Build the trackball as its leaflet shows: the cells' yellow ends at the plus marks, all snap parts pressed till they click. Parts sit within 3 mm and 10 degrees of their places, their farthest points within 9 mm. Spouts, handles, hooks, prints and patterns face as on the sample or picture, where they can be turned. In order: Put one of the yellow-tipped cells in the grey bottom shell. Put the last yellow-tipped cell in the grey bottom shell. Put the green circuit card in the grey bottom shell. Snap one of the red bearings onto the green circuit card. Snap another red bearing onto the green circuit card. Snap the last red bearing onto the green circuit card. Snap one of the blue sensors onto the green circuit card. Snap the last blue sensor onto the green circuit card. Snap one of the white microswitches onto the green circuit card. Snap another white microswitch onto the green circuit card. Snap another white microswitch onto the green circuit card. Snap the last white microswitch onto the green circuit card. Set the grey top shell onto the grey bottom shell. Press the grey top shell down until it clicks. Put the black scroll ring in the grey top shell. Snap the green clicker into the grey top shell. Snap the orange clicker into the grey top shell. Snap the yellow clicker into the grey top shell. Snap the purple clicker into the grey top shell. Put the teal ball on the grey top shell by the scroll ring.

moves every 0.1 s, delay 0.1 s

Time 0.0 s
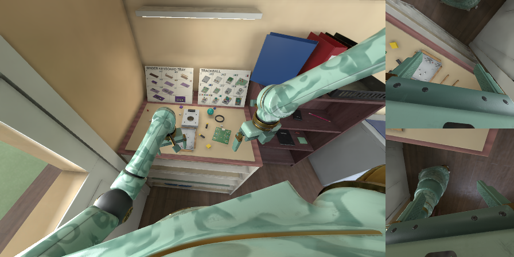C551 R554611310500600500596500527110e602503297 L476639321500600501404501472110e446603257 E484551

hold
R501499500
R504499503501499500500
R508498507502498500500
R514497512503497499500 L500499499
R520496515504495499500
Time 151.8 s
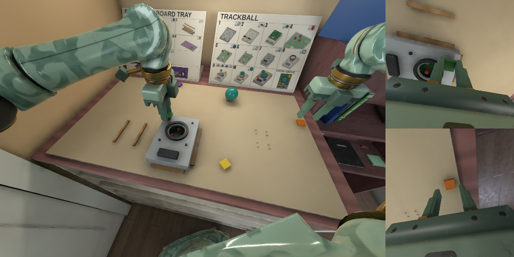C551 R597583320500600499598499478039e634543260 L479579318500600501522499598024e419533278 E484551

L500504499
L500504499
L500504499
L500503499
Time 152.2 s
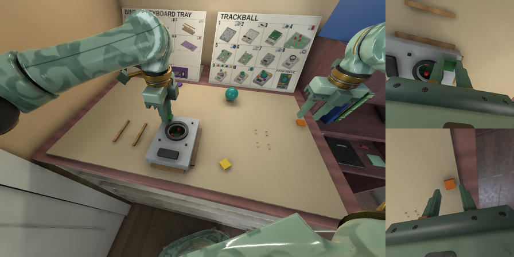C551 R597583320500600499598499478039e634543260 L480581318500600501522499598024e418534278 E484551

L500503500
L500504500
L500505499
L500507499
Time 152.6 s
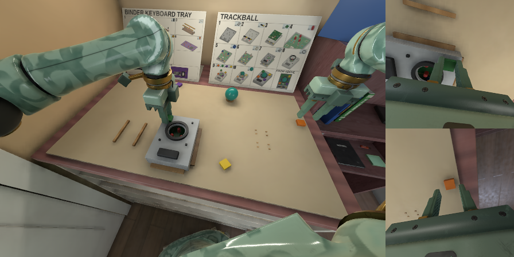C551 R597583321500600500598500478039e634543261 L479582318500600501522499598024e418535279 E484551

L500510499
L500512500
L500512500
hold
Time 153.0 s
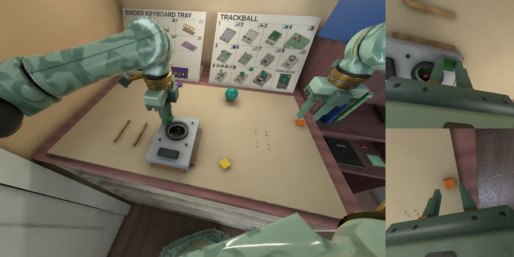C551 R597583321500600500598499478039e634543261 L479582318500600501522499598024e418535279 E484551

L500510500
L500506500
L500501500500501500500
L500498500
L500496500
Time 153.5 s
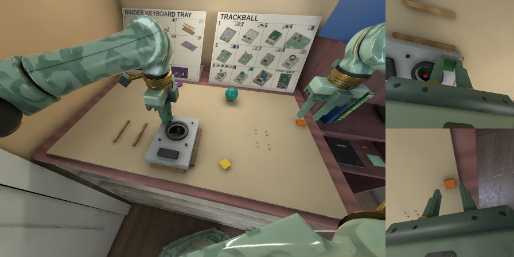C551 R597583320500600499598499478039e634543260 L480582318500600501522499597024e418535278 E484551

L500495499
L500496499
hold
hold
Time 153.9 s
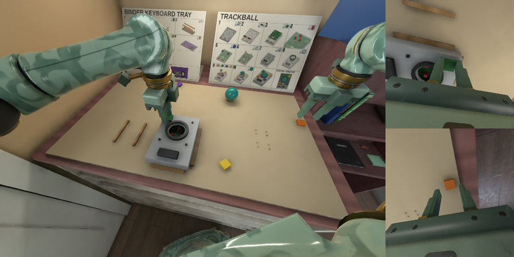C551 R597583320500600500598499478039e634543260 L480581318500600502522498597024e418534278 E484551

R500501498 L500499499
R500503498500499500500 L500500499
R500508498 L500501499
R500513498499499501500 L499501499499500500500
R500515498
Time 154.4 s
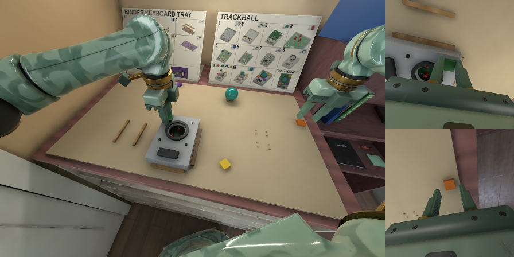C551 R597586320500600499598500479039e634544260 L480582318500600501522499598024e418535278 E484551

R500514499500500500500
R500509500
R500504500
R500501499
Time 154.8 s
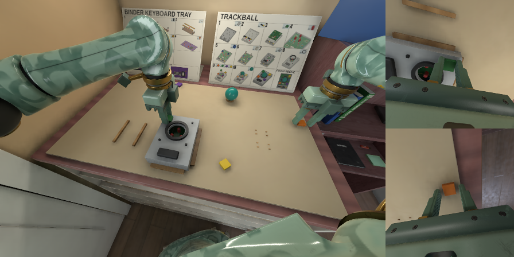C551 R597591320500600499598500479039e634544259 L479582318500600501522499598024e418535278 E484551

hold
hold
R500499499500500500461 L500499499500500500510
L500499499500500500504
